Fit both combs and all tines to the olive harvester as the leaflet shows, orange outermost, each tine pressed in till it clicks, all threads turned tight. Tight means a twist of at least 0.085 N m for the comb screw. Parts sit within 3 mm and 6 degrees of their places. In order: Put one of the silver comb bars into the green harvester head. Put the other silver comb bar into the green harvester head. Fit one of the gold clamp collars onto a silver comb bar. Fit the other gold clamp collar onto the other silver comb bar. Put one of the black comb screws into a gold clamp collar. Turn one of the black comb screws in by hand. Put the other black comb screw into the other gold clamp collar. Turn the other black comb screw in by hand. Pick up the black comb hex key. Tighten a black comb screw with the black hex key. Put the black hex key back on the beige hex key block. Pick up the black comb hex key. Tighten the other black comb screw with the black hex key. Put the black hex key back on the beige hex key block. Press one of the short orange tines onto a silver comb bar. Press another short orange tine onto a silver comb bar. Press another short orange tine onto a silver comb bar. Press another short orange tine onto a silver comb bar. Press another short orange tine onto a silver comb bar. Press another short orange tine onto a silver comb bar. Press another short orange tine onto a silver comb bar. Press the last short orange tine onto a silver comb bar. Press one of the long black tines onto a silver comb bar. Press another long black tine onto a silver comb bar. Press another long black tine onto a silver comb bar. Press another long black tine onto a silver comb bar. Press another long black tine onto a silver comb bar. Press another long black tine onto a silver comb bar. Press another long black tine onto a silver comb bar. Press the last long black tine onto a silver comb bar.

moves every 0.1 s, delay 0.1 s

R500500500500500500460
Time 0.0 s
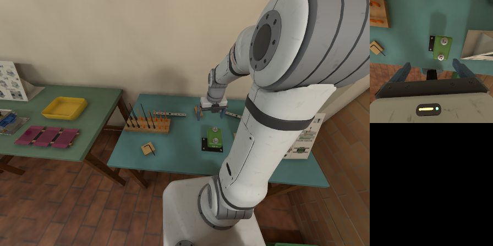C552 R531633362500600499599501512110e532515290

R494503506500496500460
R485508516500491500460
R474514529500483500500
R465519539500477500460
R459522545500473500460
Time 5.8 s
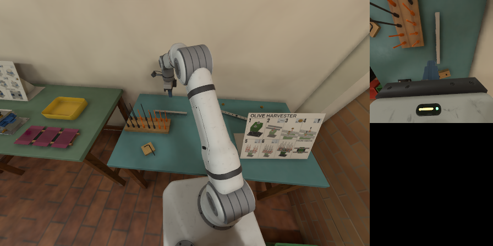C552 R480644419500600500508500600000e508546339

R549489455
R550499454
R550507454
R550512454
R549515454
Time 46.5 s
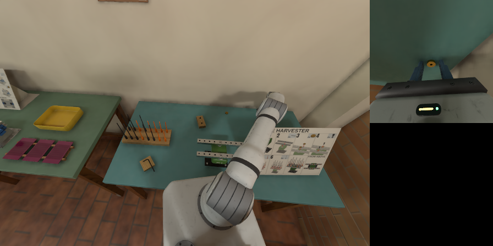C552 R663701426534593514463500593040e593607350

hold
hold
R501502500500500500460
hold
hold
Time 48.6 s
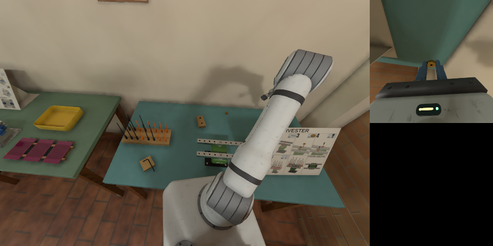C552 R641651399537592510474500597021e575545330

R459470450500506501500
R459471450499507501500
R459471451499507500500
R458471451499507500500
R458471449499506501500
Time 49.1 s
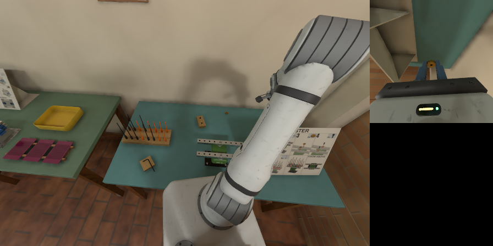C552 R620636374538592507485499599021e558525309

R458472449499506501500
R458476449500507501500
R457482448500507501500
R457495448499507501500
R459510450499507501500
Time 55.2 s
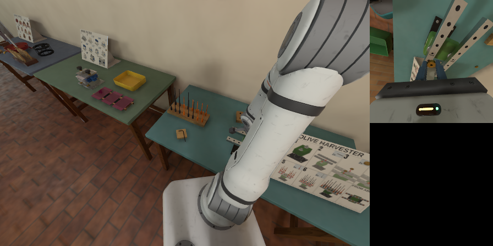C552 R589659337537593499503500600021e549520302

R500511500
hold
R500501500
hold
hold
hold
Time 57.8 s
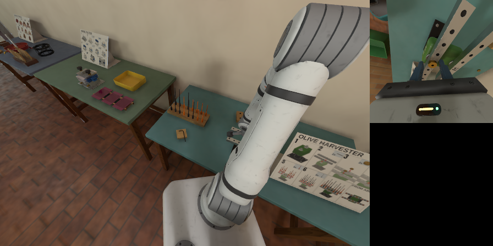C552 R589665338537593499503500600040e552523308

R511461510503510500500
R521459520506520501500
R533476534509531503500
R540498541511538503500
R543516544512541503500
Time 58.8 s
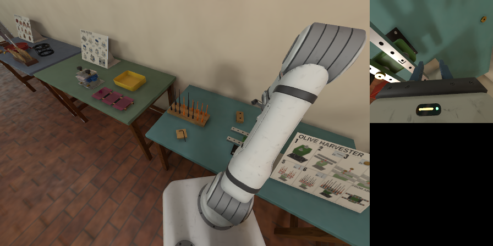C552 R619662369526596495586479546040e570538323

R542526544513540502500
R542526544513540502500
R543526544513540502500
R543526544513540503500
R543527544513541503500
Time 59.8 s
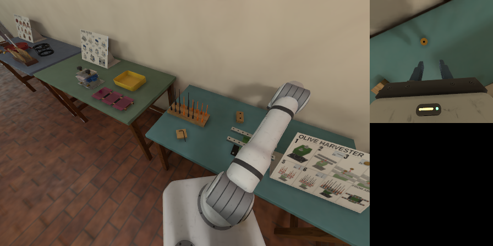C552 R661687413518598507559495419040e596592344

R511506511504510500500
R506503506502505500500
R503502503
hold
hold
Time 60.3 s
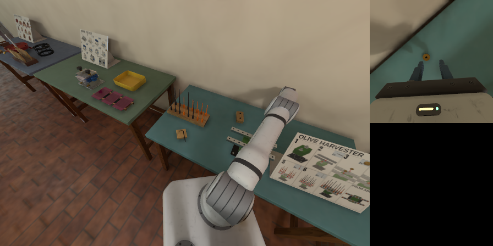C552 R665690417518598509547500412040e597601345

hold
hold
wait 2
R498501503500493500500
R497503507500485500500
R498512510500481500500
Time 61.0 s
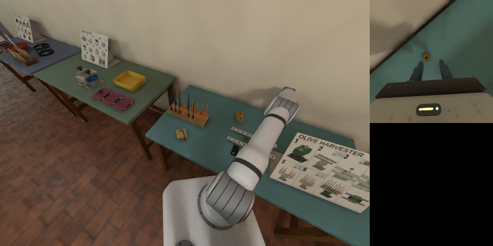C552 R665690418518598511552500415040e597601345

R500521510500483499500
R501524507500489500500
R502519504
R502513502
R502510501
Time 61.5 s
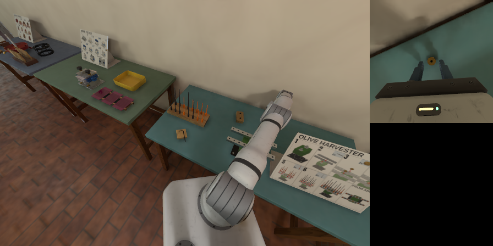C552 R665699422515598514568500427040e598615346

R501507501
R501505500
R501503500
hold
R500502500
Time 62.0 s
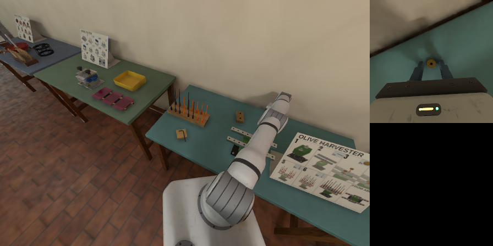C552 R665701422515598514568500427040e598619346

hold
hold
hold
R500502500500500499460
hold
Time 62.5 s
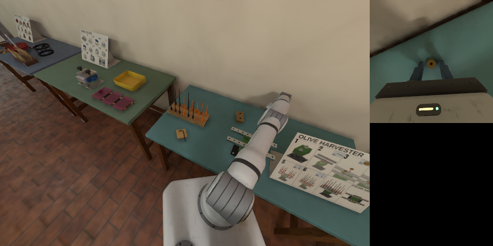C552 R665701422515598514568500427040e598618346

hold
hold
hold
hold
R500495499500501500500
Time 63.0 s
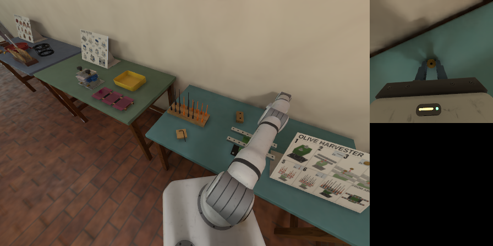C552 R665701422516598515568500427023e598617346

R498481498
R493470493500503500500
R483470484500505500500
R476476477500508500500
R471477471500510501500
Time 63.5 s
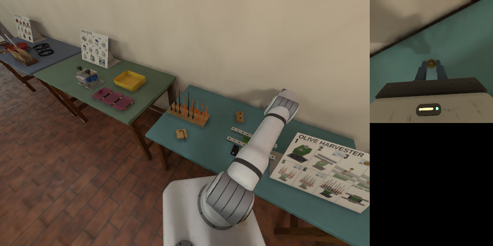C552 R660691416517598514563500422023e596592345

R464476464499512501500
R457475457499514501500
R453475454500515501500
R453475453500516501500
R454475453499516501500
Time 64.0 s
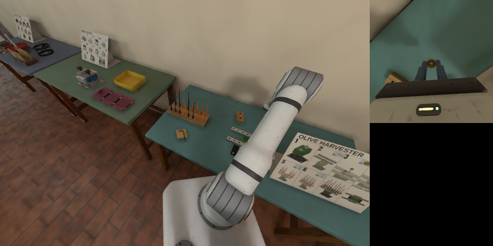C552 R639679396519598510543501410023e585559336

R454475453499516501500
R453475453499516501500
R453476453499516501500
R453476454499516500500
R454476454500516500500
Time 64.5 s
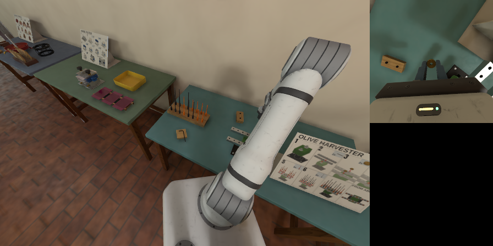C552 R616666373521598504517500401023e570537322

R455476455500515501500
R461482460499513501500
R473496473499510501500
R485507485499506501500
R494509494
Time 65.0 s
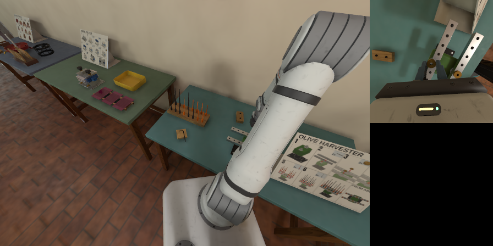C552 R600661356521598500497500400023e559526312

R497505497500501500500
hold
hold
hold
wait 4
R500504500
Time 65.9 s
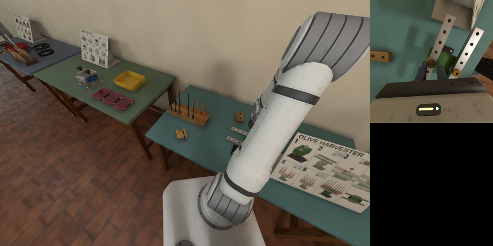C552 R599662355521598500496500400023e559527312

R499509500
R499511500
R500508500
R500504500
hold
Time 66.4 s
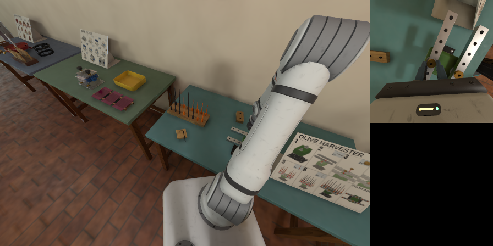C552 R599665356521598500496500400023e561528315

hold
R500502499500500500510
R500502499500500500509
hold
hold
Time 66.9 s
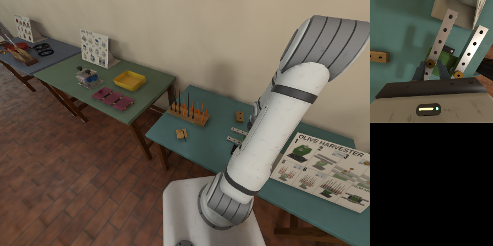C552 R598665355521598500496500400031e561528315

hold
hold
R501494502
R501480503
R503475516500499501500
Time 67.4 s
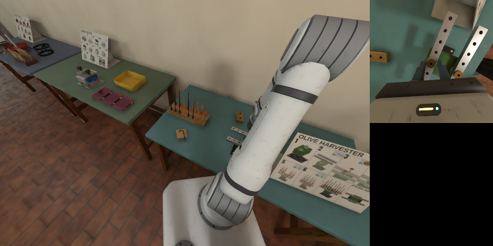C552 R599663355521598499496500400032e559527313

R505485537500496503500
R509504556499494505500
R510519565499493506500
R510526564499493506500
R509528564500493505500
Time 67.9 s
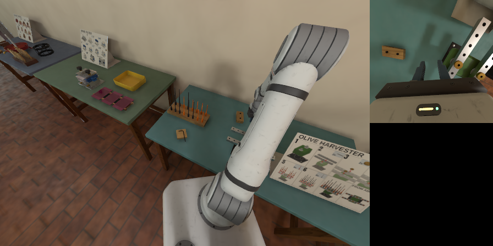C552 R602664381513599500505499400032e564537327

R509529564500493505500
R510529565500493505500
R510528563500493506500
R510528563500493505500
R508524553500494504500
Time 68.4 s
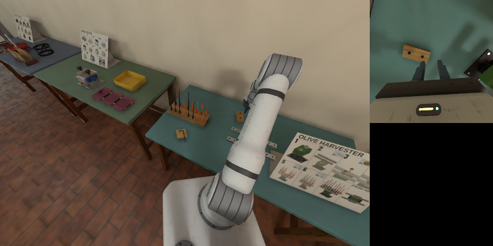C552 R607678413504600499517499402032e572563347

R506518539501496503500
R504510523501497502500
R502505512
R501502506
hold
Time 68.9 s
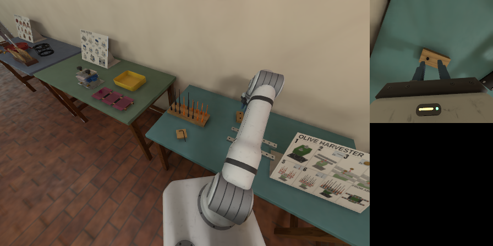C552 R609684425500600500522499403032e574577354

hold
hold
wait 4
R498509503
R496518506
R495524506
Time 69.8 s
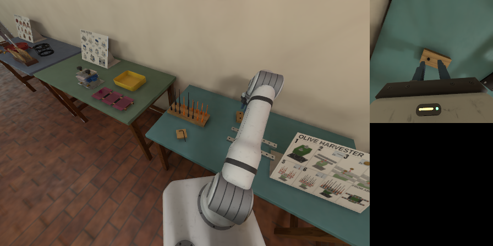C552 R608686426501600500522500402032e574580355

R497521504
R498516501
R500511501
R500508500
R500505500
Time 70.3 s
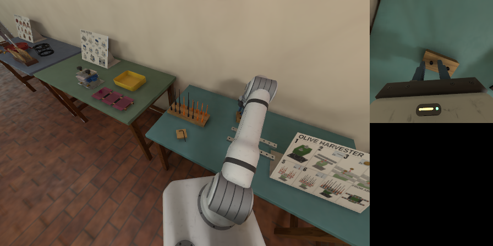C552 R607695427500600500522500402032e574585357

R500503500
R500501500
hold
hold
R500501500500500501468
hold
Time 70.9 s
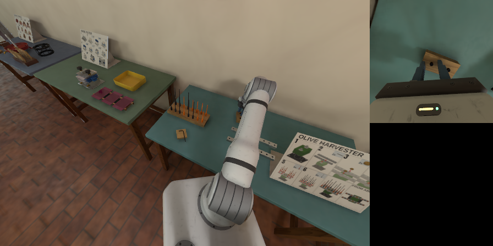C552 R607695427500600500522500402032e574586357

hold
hold
hold
hold
hold
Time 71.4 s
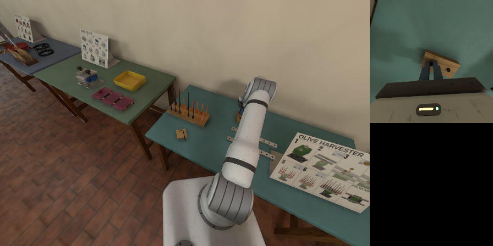C552 R607695427500600500522500402009e574586357

hold
R500493500
R500479499
R499462492
R496450478
R492451461
R489461447
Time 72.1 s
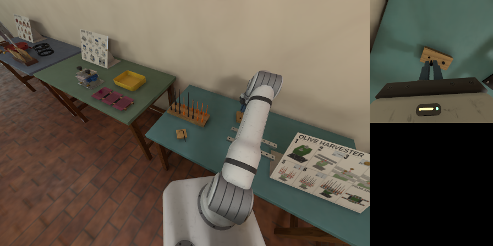C552 R606680422500600500522500402009e572567350

R487472437
R487476434
R487477433
R486478432
R487478432
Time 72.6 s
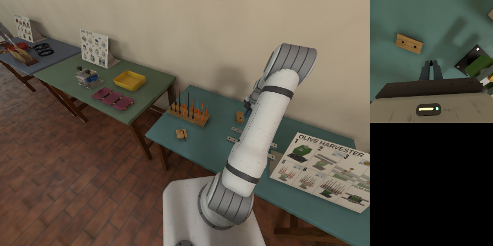C552 R600666391500600501522501402009e567541330

R487478433
R487478433
R486479433
R487480433
R487483433
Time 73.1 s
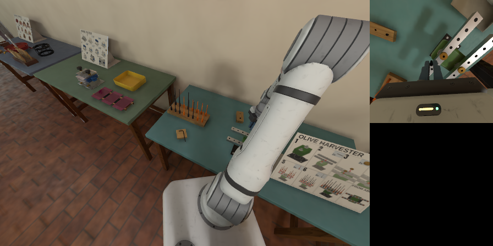C552 R593656358500600501522501402009e559524306

R489492446
R493506466
R498514485
R500513494
R500506497
